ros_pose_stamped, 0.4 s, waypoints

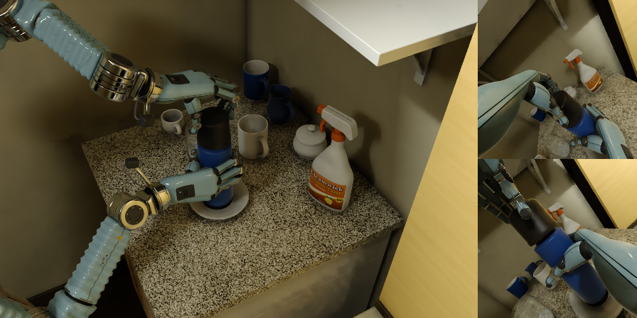R 653 -21 138, 50 85 -18, 86 -50 4, 64, tips 16 46 129, 25 125 127, 7 127 127, -11 133 122, -28 152 106. L 642 -46 265, 9 3 -100, -99 -4 -9, 70, tips 15 -48 129, 25 -134 128, 6 -135 127, -12 -128 123, -28 -131 106. Camera 330 -799 956, 32 63 -70, 89 -46 -1
right_pose: {position: {x: 0.6528, y: -0.0209, z: 0.1380}, orientation: {x: -0.659, y: -0.396, z: -0.563, w: 0.304}}
right_gripper: {position: 0.0643}
right_thumb: {thumb_x: 0.0163, thumb_y: 0.0456, thumb_z: 0.1293}
right_index: {index_x: 0.0248, index_y: 0.1253, index_z: 0.1274}
right_middle: {middle_x: 0.0065, middle_y: 0.1275, middle_z: 0.1274}
right_ring: {ring_x: -0.0113, ring_y: 0.1333, ring_z: 0.1223}
right_little: {little_x: -0.0280, little_y: 0.1518, little_z: 0.1065}
left_pose: {position: {x: 0.6423, y: -0.0458, z: 0.2654}, orientation: {x: -0.722, y: 0.691, z: -0.024, w: 0.041}}
left_gripper: {position: 0.0703}
left_thumb: {thumb_x: 0.0155, thumb_y: -0.0478, thumb_z: 0.1287}
left_index: {index_x: 0.0246, index_y: -0.1343, index_z: 0.1278}
left_middle: {middle_x: 0.0059, middle_y: -0.1350, middle_z: 0.1274}
left_ring: {ring_x: -0.0117, ring_y: -0.1277, ring_z: 0.1228}
left_little: {little_x: -0.0277, little_y: -0.1313, little_z: 0.1059}

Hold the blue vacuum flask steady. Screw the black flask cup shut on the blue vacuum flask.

right_pose: {position: {x: 0.6524, y: -0.0200, z: 0.1373}, orientation: {x: -0.658, y: -0.395, z: -0.564, w: 0.303}}
right_gripper: {position: 0.0494}
right_thumb: {thumb_x: 0.0163, thumb_y: 0.0541, thumb_z: 0.1288}
right_index: {index_x: 0.0245, index_y: 0.1148, index_z: 0.1266}
right_middle: {middle_x: 0.0064, middle_y: 0.1204, middle_z: 0.1264}
right_ring: {ring_x: -0.0112, ring_y: 0.1312, ring_z: 0.1225}
right_little: {little_x: -0.0279, little_y: 0.1517, little_z: 0.1067}
left_pose: {position: {x: 0.6419, y: -0.0412, z: 0.2632}, orientation: {x: -0.462, y: 0.886, z: -0.033, w: 0.025}}
left_gripper: {position: 0.0557}
left_thumb: {thumb_x: 0.0170, thumb_y: -0.0622, thumb_z: 0.1281}
left_index: {index_x: 0.0234, index_y: -0.1177, index_z: 0.1284}
left_middle: {middle_x: 0.0063, middle_y: -0.1254, middle_z: 0.1265}
left_ring: {ring_x: -0.0115, ring_y: -0.1254, ring_z: 0.1229}
left_little: {little_x: -0.0276, little_y: -0.1312, little_z: 0.1059}
